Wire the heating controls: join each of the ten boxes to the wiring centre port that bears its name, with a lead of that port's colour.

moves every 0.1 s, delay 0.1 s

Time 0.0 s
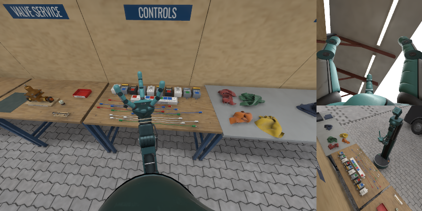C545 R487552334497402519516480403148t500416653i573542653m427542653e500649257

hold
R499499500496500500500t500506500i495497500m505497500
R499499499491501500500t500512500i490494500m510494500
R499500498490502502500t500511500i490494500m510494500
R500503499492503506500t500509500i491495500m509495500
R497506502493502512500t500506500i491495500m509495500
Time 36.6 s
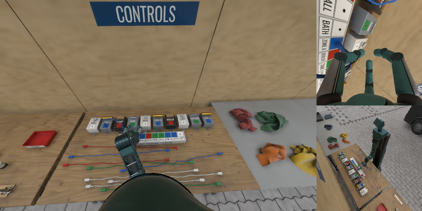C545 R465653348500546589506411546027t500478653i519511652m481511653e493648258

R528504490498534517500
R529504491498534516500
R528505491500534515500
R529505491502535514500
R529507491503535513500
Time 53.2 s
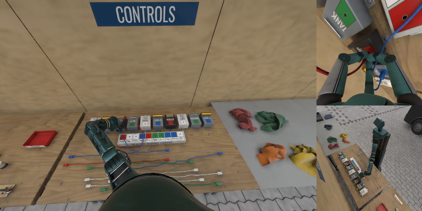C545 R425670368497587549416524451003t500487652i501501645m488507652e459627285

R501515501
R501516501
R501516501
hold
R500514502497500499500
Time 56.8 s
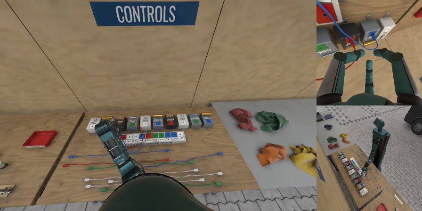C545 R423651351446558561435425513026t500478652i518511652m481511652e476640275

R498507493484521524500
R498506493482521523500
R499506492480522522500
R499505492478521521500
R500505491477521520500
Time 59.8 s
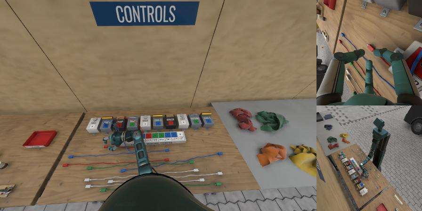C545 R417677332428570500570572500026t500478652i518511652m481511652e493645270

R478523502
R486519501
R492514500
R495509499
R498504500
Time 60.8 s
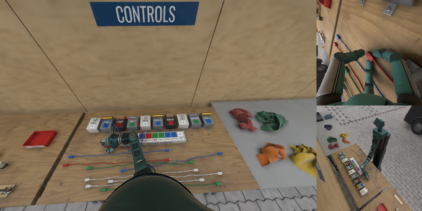C545 R409687333428569499569572500023t500479652i516509652m484510652e488643275

R499504499t500504500i497499500m503498500
Rt500502499i498499499m503499499
Rt500505497i492496496m508495496
Rt500509495i487492492m513492492
R500506499t500509495i486492491m514492491
R500507499t500503498i490494494m510494494
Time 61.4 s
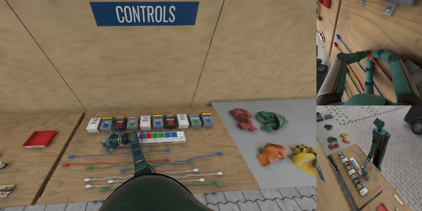C545 R408687333428569500569572501012t500488649i513507651m487507651e488643275

R500507499t500501500i488493494m511493494
R500506499t500501500i487493493m513493493
R500499499
R501490499
R504478500
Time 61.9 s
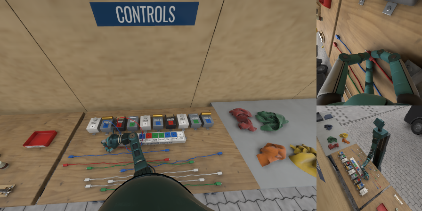C545 R408687333428569500569572501008t500492647i513507651m488507651e488643275

R507470500
R507479499
hold
hold
R499500501
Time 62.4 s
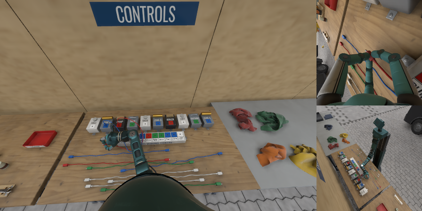C545 R411678333428569499569572500008t500493647i513507651m488507651e490644273

R500497501t500502499i484491491m516491491
R503486500501499498500t500505496i480489487m519489487
R507474500502499495500t500506497m520488487
R510465500506499487500i480488486m520488486
R512462500509499479500t500502499i479488486m521488486
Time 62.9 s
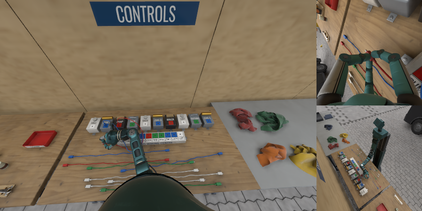C545 R412673333430571500571570502006t500495645i512507651m488507651e490644272

R514463501511500473500
R516468501511502472500
R519474501511504472500
R522477501511505472500i479489486m521489486
R524481501510506472500t500501500i479489486m521489486
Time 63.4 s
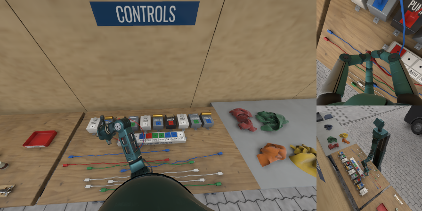C545 R421657334466593516594532510005t500496645i512507651m488507651e484642276

R525485501510507472500i479489486m521489486
R526489502510508472500i479489486m521489486
R527492503509508472500i478489486m521489486
R526499506507507471500i478489486m522489486
R524506509505506471500i478489486m522489486
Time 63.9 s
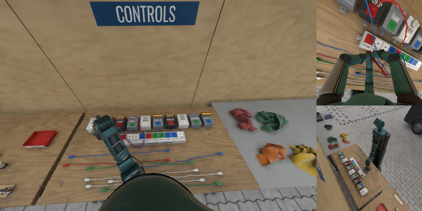C545 R434650335510594533599489501005t500496646i512507651m488507651e474638278

R518515513500504472500i478489486m522489486
R510521515494501474500i478489486m522489486
R502523516488499479500i478489486m522489486
R498521514483497485500i478490485m522490485
R496520513480495491500i478490485m522490485
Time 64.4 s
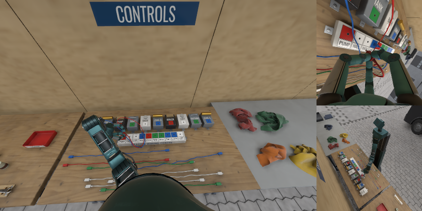C545 R444656341557577529581441497005t500495646i512507651m488507651e466632282

R495520512479493495500i478490485m522490485
R494523512485494499500i478490485m522490485
R493524511492496501500i478490485m522490485
R495519508497498502500i477490485m522490485
R496510505i477490485m522490485
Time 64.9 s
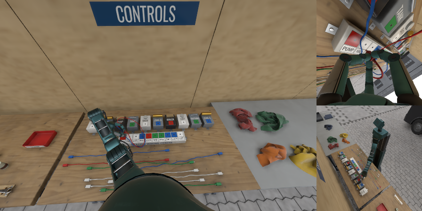C545 R441667347563577513574436521005t500496646i512507650m488507651e460621293

Rt500501500i477490485m523490485
Rt500500501i477490485m523490485
R500500500i477490485m523490485
Ri477491485m523490485
Rt500500499i477491485m523491485
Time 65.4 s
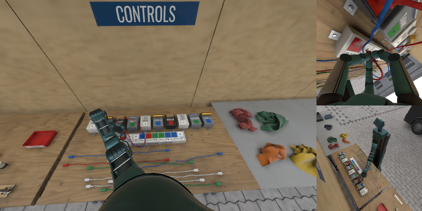C545 R440670348562578513575437522005t500495646i512507651m488507651e460620294

Ri477491485m523491485
Ri477491485m523491485
Ri477491485m523491485
Ri477491485m523491485
Rt500500501i477491485m523491485
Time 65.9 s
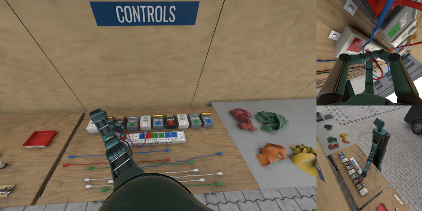C545 R440670348562578513575437522006t500495646i512507650m488507651e460620294

R500501500500500499500i477491485m523491485
R500506501502502496500i477491485m523491485
R500511502504503494500i476491485m523491485
R500511502504503495500i476491485m523491485
R499507500i476491485m523491485
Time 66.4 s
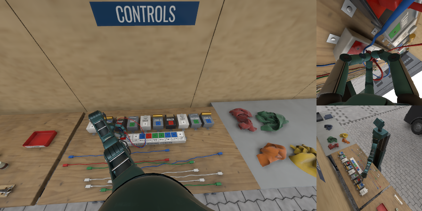C545 R440673349566574514572432518006t500495646i512507651m488507651e458619294

R497503497i476491485m523491485
R494501494i476491485m523491485
R492500493i476492485m524491485
R492500493i476492485m524491485
R492500493i476492485m524491485
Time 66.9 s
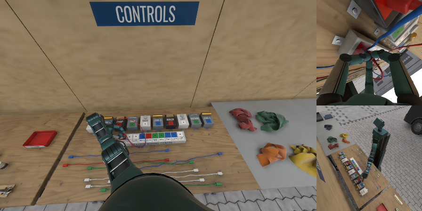C545 R438674347567573514571432517006t500495646i512507651m488507651e456618293

R491501493i476492485m524491485
R489500495i476492485m524492485
R487500496t500499501i476492485m524491485
R490500499i476492485m524492485
R495499502i476492485m524492485
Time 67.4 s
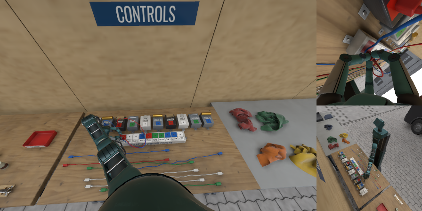C545 R432674344567573514571432517006t500495646i512507651m488507651e453616293

R500497507i476492484m524492485
R503496511i476492484m524492484
R503497509i476492485m524492485
R502499504i476492485m524492485
Ri476492485m524492485
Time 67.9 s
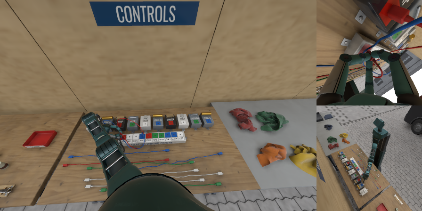C545 R433673347567573514571432517006t500495647i512507650m488507651e452613295

Ri476492485m524492485
Ri476492485m524492485
Ri476492485m524492485
R501500500i476492485m524492485
R504502499i476492485m524492485
R506503498i476492485m524492485
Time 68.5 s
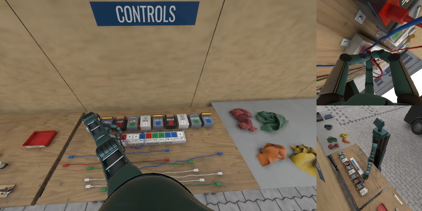C545 R433673347567573514571432517006t500495647i512507650m488507651e453613295

R507504498i476492485m524492485
R505504498t500499501i476492485m524492485
R504503499i476492485m524492485
R503504499i476492485m524492485
R502506500499501499500i476492485m524492484
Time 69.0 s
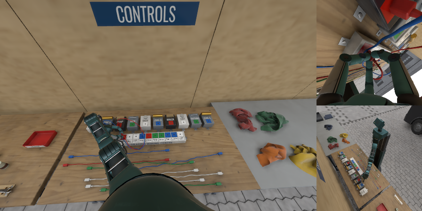C545 R435674347567573514571432517006t500494647i512507650m488507651e455616294

R501508500i476492485m524492484
Ri476492485m524492484
Ri476492485m524492485
Ri476492485m524492485
Ri476492485m524492485
R502505500499500501500t500503498i472490480m528489480
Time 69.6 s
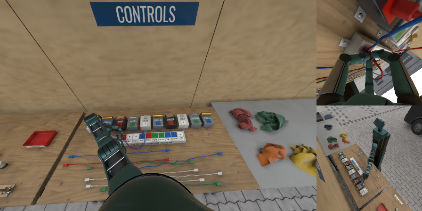C545 R435675347567573513571431516006t500494647i512507650m488507650e454615295

R502505500498500508500t500508495i467486474m533486474
R503506500497500515500i466486473m534486473
R503506500496500517500i466486472m534486472
R502508499496500515500i466486473m534486473
R501510499497500510500i466486474m533486474
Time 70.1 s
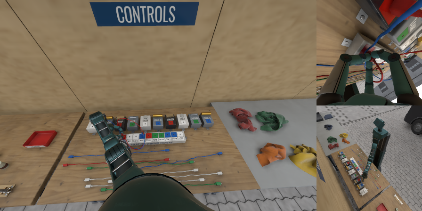C545 R435675347557581512579442517005t500496646i512507650m488507650e460621294

R500512499t500511491i470483476m530483476
R499514499
R499515499
R502509499t500503498
Rt500503500i469482476m531482476
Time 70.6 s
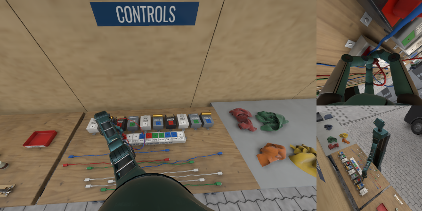C545 R435678347547587510585452519004t500504640i512507650m488507650e464623293

hold
R503505499t500503499
Ri469482475
Rt500502499i470483477m529483477
R503504499t500501499i471483478m528484478
Rt500501500i472484479m528484479
Rt500500501i472484480m527484480
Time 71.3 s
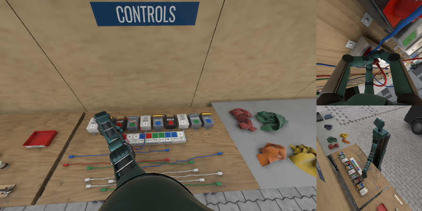C545 R434678347547588510586452519004t500504641i512507650m488507650e463623293

Ri473484480
hold
Ri474485481m526485481
Rt500499501i474485482m525485482
Ri475485483m525486483
Rm524486483
Ri477486484m523487484
R502503500i488493494m512493494
R500501500t500499500i499500500m501500500
R500501500500500500500i501500500m499500500
Rt500498500i501501499m499501499
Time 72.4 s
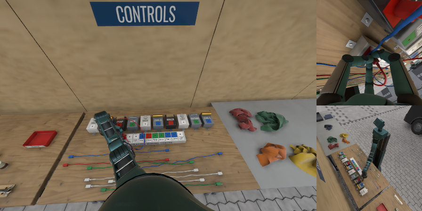C545 R434678347547588509585452519005t500503642i513508651m487507651e463623293

R501501500t500497500i501501499m499501499
hold
R501497500500500501500
R503493501499500503500
R504490501499501505500
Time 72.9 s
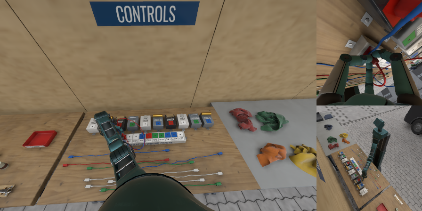C545 R434677346547588510586452519007t500500641i515509650m485508650e463624293

R504489501499501505500
R504489501499501505500
R505489502499501505500t500501500
R505489501499501506500
R505489501499501505500
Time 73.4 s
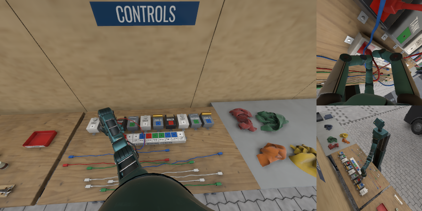C545 R436672347538592507590461519007t500499642i515509650m485508650e467625293

R505492501499500504500t500500501i499499500m501499500
R506497501t500498501
R505500501t500489506i501500501m499501501
R503500501t500484509i502501502m498501502
Rt500483509
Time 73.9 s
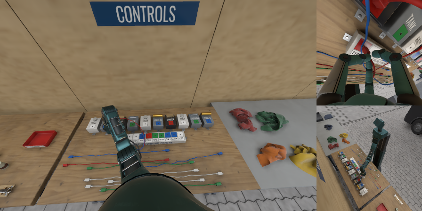C545 R438669348534594506592466519011t500493646i515509651m486508651e470626294

Rt500488505i502501501m498501501
Rt500492504i497498501m503498501
Rt500495503
Ri496498500m504498500
Ri495497499m505497499
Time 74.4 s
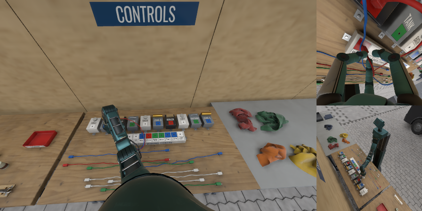C545 R438668348534594507592466519014t500486650i514508653m486508653e470626294

Ri495497500m505497500
Rm505497500
Ri496498500m504497500
Ri495497500m505497500
Rt500494502m505497499
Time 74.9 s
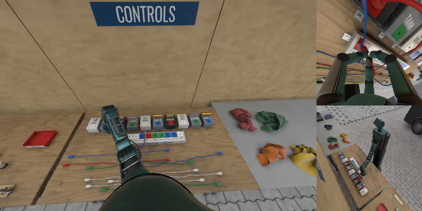C545 R438668348534594507592466519005t500487650i508505653m492505653e470626294

Ri495497499m506496499
Ri494496499m503499499
Rt500502500i491495494m510494494
Ri491495494
Rt500503500i491495494m510494494
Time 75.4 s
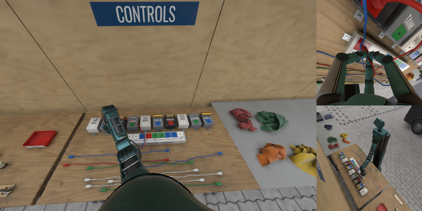C545 R438669348534594507592466519001t500486650i505503653m494504654e470626294

Ri490494494m511494494
Rt500503499i489494493m512493492
R498503499t500504498i488493492m514492491
R494503498t500505498i486492491m515491490
R493504498t500506498i486492491m516491490
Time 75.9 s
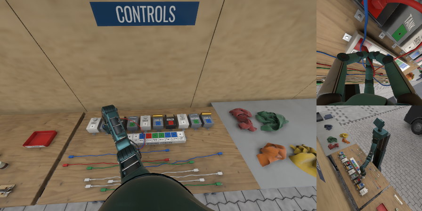C545 R438669348534594507592466519000t500487650i505503653m494503653e470626294

R496505499t500507497i485491489m516491489
R499506500t500508497i484491489m517490488
Ri483490488m518489487
Rt500509496i482490487m519489487
Rt500510496i481489487m520488486
R501505500t500511495i480489485m521488485
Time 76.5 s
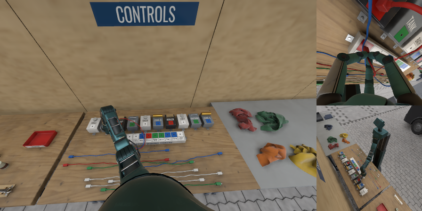C545 R436669348534594507592466519000t500487650i504502652m495503653e468626294

R502505500i479488485m522487484
R504505501t500512494i478487483m523487483
R504506501t500513494m524486482
R503508501t500514493i476486481m525486481
R502510500m525485480
R502512499t500515492i475485479m526485479
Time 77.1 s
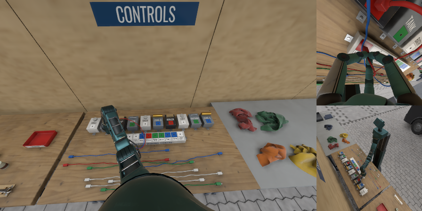C545 R437669348533594507592466519000t500487650i504502652m495503653e469626295

Rt500516492i474485478m527484478
Rt500517491i473484477m528484477
R503511500m529483476
Rt500518490i471484475m529483475
Rt500519490i471483474m530483474
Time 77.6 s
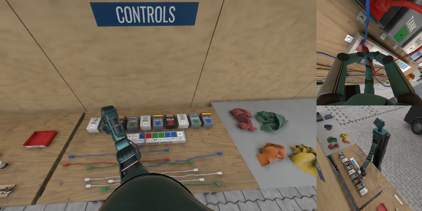C545 R437670348533594507592466519000t500488649i504502652m495503653e469626295

R502512499t500519489i470483473m531482473
R503515499t500520489i469482472m532482472
Rt500521488i468482471m532481470
R503515499
hold
